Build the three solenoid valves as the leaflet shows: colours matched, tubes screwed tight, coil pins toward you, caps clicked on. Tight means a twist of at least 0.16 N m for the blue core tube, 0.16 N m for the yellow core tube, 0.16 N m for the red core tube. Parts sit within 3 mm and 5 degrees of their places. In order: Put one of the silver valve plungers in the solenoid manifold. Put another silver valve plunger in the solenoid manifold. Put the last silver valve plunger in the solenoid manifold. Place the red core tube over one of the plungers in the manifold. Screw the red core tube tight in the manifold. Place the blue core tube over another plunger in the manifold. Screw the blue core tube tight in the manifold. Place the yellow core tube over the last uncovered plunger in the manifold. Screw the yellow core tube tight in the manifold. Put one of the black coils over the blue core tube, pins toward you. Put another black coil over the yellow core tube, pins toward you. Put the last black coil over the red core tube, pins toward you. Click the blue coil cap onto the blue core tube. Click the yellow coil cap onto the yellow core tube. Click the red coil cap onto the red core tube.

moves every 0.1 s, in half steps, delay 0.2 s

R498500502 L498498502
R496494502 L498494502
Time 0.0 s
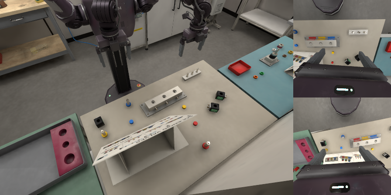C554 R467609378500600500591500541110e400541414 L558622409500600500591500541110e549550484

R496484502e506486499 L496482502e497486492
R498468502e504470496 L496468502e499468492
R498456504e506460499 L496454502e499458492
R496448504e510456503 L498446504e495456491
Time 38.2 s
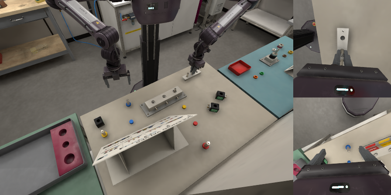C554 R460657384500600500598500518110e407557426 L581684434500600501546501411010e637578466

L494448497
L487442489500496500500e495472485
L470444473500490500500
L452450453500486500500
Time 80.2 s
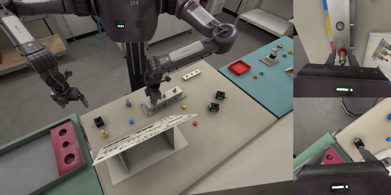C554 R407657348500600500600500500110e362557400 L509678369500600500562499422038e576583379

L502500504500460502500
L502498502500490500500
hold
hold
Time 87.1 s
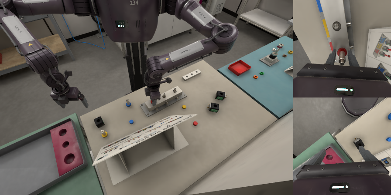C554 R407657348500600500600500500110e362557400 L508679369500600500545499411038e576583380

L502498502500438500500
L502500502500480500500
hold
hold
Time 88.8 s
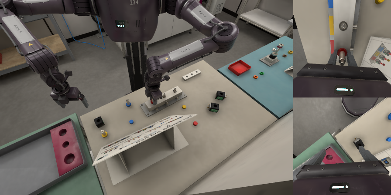C554 R407657348500600500600500500110e363557399 L509679369500600500516499401030e575580378

L500500504500612500500e487476491
L500500504500610500500
L500500504500610500500
L500500504500612498500
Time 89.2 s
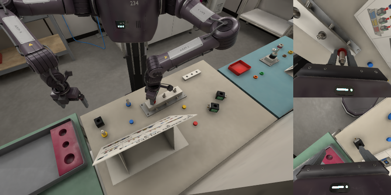C554 R407657348500600500600500500110e362558400 L509679369500600499445499417030e573575377

L500500504500612498500e483474490
L500500504500610500500
L500500504500610498500
L502500504500610498500
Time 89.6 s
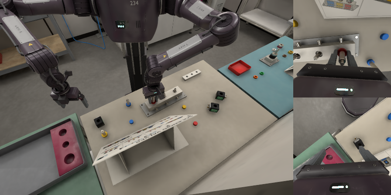C554 R407657348500600500600500500110e362557400 L509679369500600499401500487030e571570375

L502500502502612500500e494492497
L502500502500612498500
L502500502500610498500e496504498
L502500502500608500500
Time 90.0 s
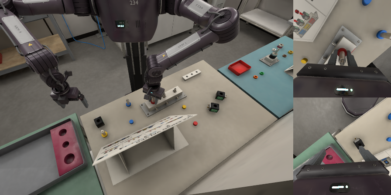C554 R407657348500600500600500500110e362557400 L509679369500600499425500567030e569566375

L500500502500592500500
L500500502500574500500e502504500
L502498502500560500500
L502498502500548500500
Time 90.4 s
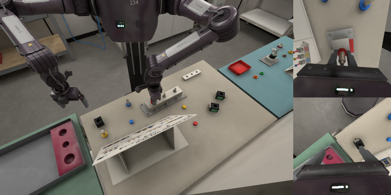C554 R407657348500600500600500500110e362557399 L509679369500600500484500599031e569567375

L502498502500528500500
L502500502500512500500
hold
hold
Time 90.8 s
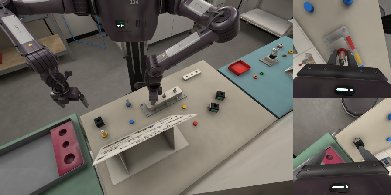C554 R407657348500600500600500500110e362557399 L509679369500600500506500600031e569566375

L502500502500502500516
hold
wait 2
L500498502
hold
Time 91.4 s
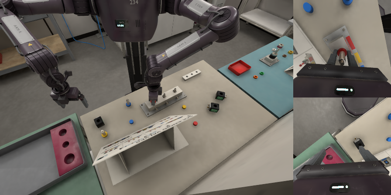C554 R407657348500600500600500500110e363557399 L509679369500600500507500600046e569566375

hold
hold
L502480502
L502458502
L502436502
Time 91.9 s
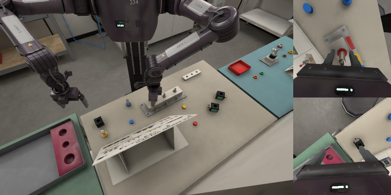C554 R407657348500600500600500500110e363557399 L509677369500600500508500600047e569565375

L502422504
L502432502
L502454502
L502476502
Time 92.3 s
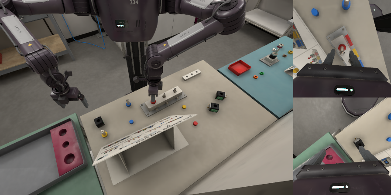C554 R407657348500600500600500500110e362557399 L508664369500600500508500600047e572557378

hold
hold
hold
hold
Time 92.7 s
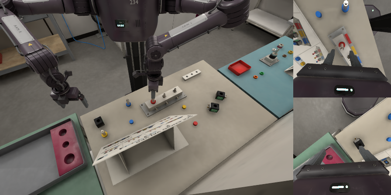C554 R407657348500600500600500500110e363557399 L509660369500600500508500600047e573555379

B501494503
B503483508
B504472514
B506462518
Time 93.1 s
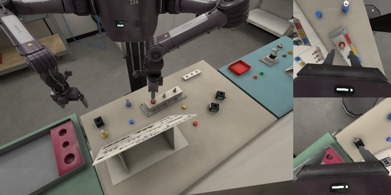C554 R406656347500600500600500501110e360557397 L508660369499600500506500600047e571555379

B508455522
B509450525
B509448526
B509448526
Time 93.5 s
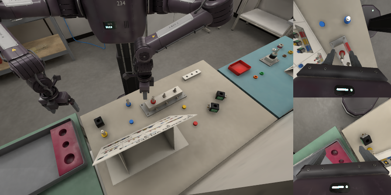C554 R393657339500600500600500508110e345557386 L493660367500600500500500600047e556555382

B508452524
B507457521
B505465517
B504475512
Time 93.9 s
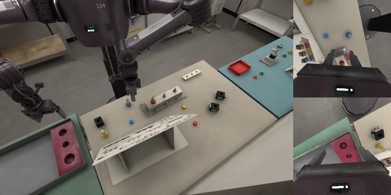C554 R381657328501600500599499515110e329557372 L478660364500600500492500600047e541555384

B502487507
hold
hold
hold
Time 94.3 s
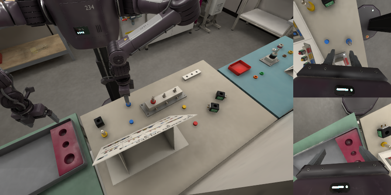C554 R377657325501600500598499518110e325557367 L473660363500600500490500599047e536555385

hold
hold
hold
hold
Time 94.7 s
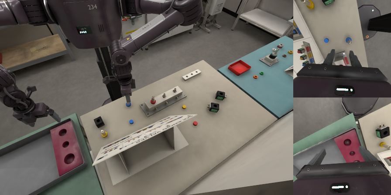C554 R377657325500600500598500518110e325557368 L474660364500600500490500599047e536555384

hold
hold
R486498501 L499502508500480500500
R470498499 L495506514500456500500
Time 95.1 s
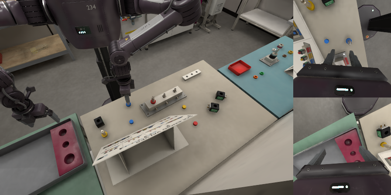C554 R377657325500600500598500518110e325557368 L474660364500600500490500599047e535555384

R466500499 L490508521500434500500
R470500499 L490512525500416500500
R482498500500500502500 L489518527500408500500
L489524527500410500500e497528492
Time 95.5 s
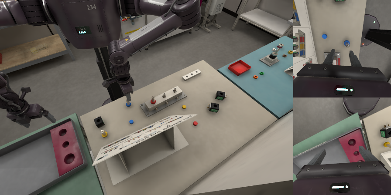C554 R370657324501600500598499518110e321558371 L472662367500600500445500583047e536560383

L494532522498426500500e495528491
L496538516498448500500e493532491
L497530510500472500500e495524493
L499518506500490500500
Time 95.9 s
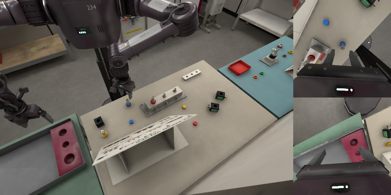C554 R370657324500600500598500518110e321558371 L470669372500600500409500541047e535566382

L500510504
hold
L502500502
hold
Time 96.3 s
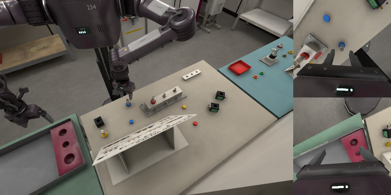C554 R370657324500600500598500518110e321558371 L470672372500600500407500537047e534568381

hold
hold
hold
R500498502
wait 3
L502516502
L504536502
L504548502
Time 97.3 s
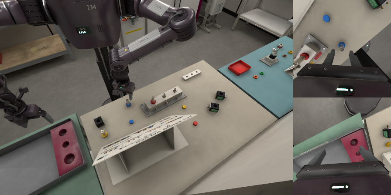C554 R370657324500600500598500518110e321558371 L470672372500600500407500537047e534569381

L502554502500500502500
L502554502
L502548502
L502532502
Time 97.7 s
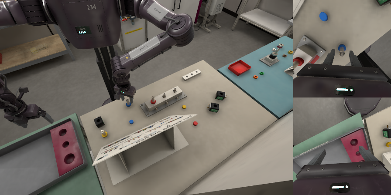C554 R370657324500600500598500518110e321558371 L470683372500600500407500537047e533577380

L502518502
L500508502
hold
L502500502
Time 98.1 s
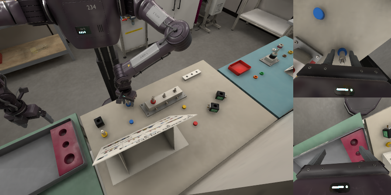C554 R370657324500600500598500518110e321558371 L470690372500600500407500537047e532580380

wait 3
L500498502500500500460
L500498502500500500460
L502500502500500500460
L502500502
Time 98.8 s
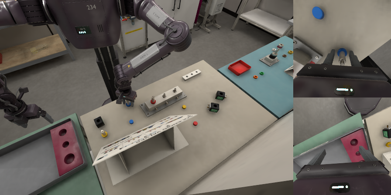C554 R370657324500600500598500518110e321558371 L470690372500600500407500537047e532580380

L502500502500500500467
hold
hold
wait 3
L502480502498500500500
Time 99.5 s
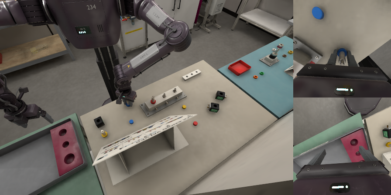C554 R370657324500600500598500518110e321558371 L470690372500600500407500537031e532580380

L504456502498496500500e504468500
L514436505500482500500e519460512
L527424511500464500500e538458528
R502498504 L545430514500438500500
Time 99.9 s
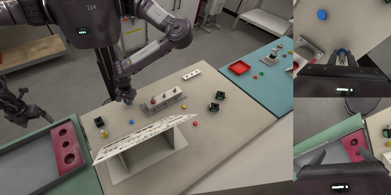C554 R370657324500600500598500518110e321558371 L471682372500600500405500531031e534574381

L561446516502416500500
L569464519502406500500
L571478519500404500500
L569488517500404500500e547498573
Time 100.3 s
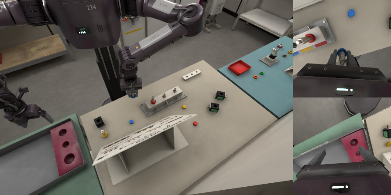C554 R370657324500600500598500518110e321558371 L483669375500600500404500473031e547569394

L569492517500404500500e541498574
L569494519500404500500e537502578
L569494519500404498500e531506577
L569492519500404500500e525504577
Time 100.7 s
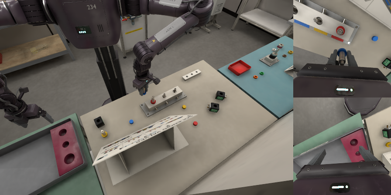C554 R370657324500600500598500518110e321558371 L499667379499600500448499415031e558569413

L569494519500404500500
L567494518500404500500
L569492519500404500500
L569494519500404500500
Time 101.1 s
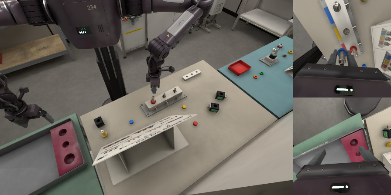C554 R370657324500600500598500518110e321558371 L516666383500600499529499404031e562571432

L567494518502404500500
L567496516502404500500
L567498516500406500500
L563500516500412498500
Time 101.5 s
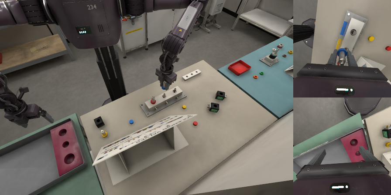C554 R370657324500600500598500518110e321558371 L529665386499600500582500442031e562572447

L555502515500420498500
L539506512500442500500
L521510508500468500500
L510508503500486500500
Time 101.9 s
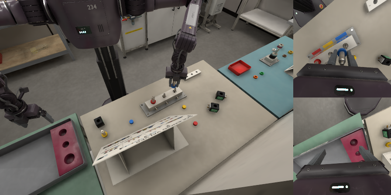C554 R370657324500600500598500518110e321558371 L541666389500600500600500497031e561573455

L502504502500494500500
L498500502
hold
hold
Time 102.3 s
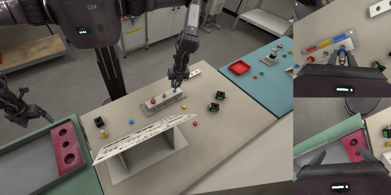C554 R370657324499600500598500518110e321558371 L543668389500600500600500505031e561573455

hold
hold
L498498502
hold
L498498502
hold
L498498502
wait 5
L502500502
L504504504498500498500
L504510504
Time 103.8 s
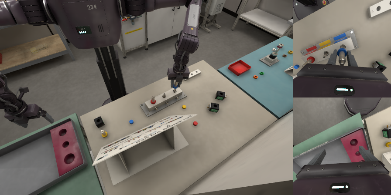C554 R370657324500600500598500518110e321558371 L543668389500600500600500504031e561573455

L500514502
L498520500
L500524502
L500526502
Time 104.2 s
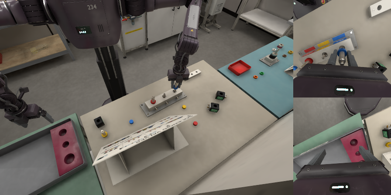C554 R370657324500600500598500518110e321558371 L543672389500600500600500504031e561573454

L500526502
L500520502
L498514502
L498506502
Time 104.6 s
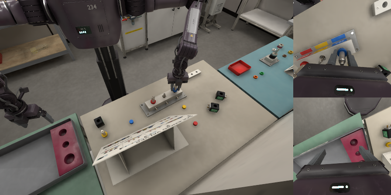C554 R370657324499600500598500518110e321558371 L543678389500600500600500504031e562573452

L500502502
hold
hold
L500500502500524500500
L500500502500552500500
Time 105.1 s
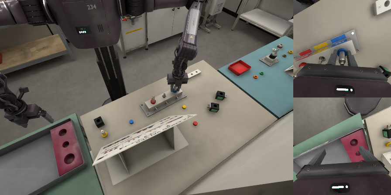C554 R370657324500600500598500518110e321558371 L543678389500600500600500504031e562573452

L500500502500570500500
L500500502500582500500
L500500502500594500500
L500500502500602498500
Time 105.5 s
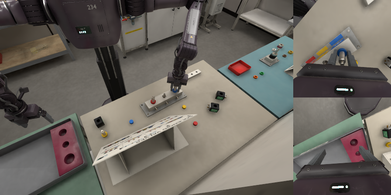C554 R370657324500600500598500518110e321558371 L543678389500600499593500463031e562573452

L500500502500606498500
L500500502500606498500
L498500502500606498500
L498500502500606498500
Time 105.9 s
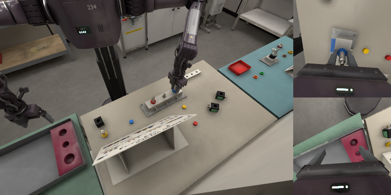C554 R370657324500600500598500518110e321558371 L543678389500600499540499408031e562573452

L498500502500604500500
L498500502500606500500
L498500502500606500500
L498500502502604500500
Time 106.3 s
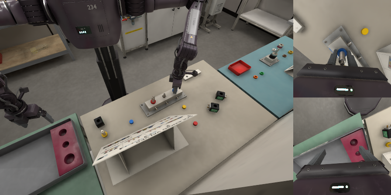C554 R370657324499600500598500518110e321558371 L543678389500600499461499408031e562573452

L498500502502604498500
L498500502500606498500
L498500502500606498500
L498500504500606498500
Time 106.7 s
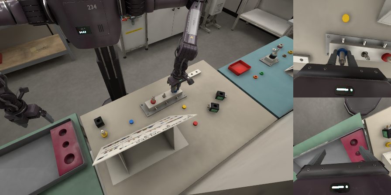C554 R370657324499600500598500518110e321558371 L543678389500600500406500465031e562573451

L500500504500606498500
L500500504500604498500
L500500504500604498500
L500500504500606498500
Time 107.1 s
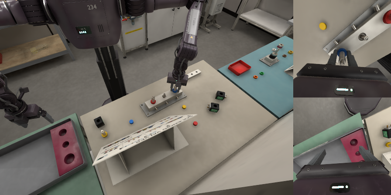C554 R370657324499600500598500518110e321558371 L543678389500600499410500544031e562572451

L500500502500606498500
L500500502500598498500
L500500502500560498500
L500500502500520500500
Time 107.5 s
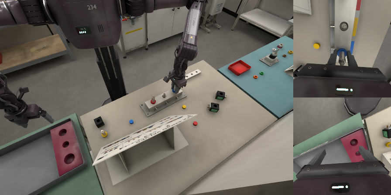C554 R370657324500600500598500518110e321558371 L543678389500600500470500595031e562572451

hold
hold
L500500502500500500514
L500500502500500500507
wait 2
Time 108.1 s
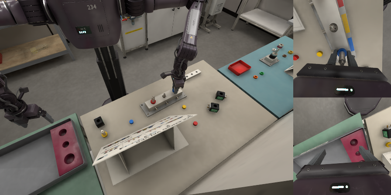C554 R370657324500600500598500518110e321558371 L543678389500600500487500599031e562573451

hold
hold
L498498502498492500500
L498498502498450500500
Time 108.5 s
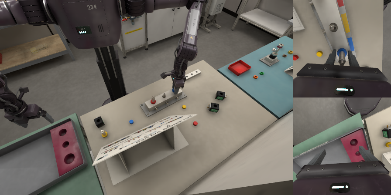C554 R370657324499600500598500518110e321558371 L543678389500600500487500599038e562573451

L500498502500408500500
L500498500500390500500
L498500500500386500500
L498500502500386500500
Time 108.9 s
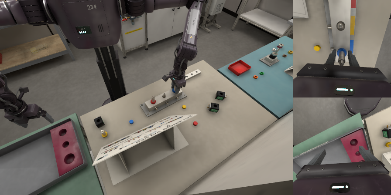C554 R370657324500600500598500518110e321558371 L543678389500600500443500582038e562572451

L500498502498386500500
L500498502498386500500
L500498502500386500500
L500498502500386500500
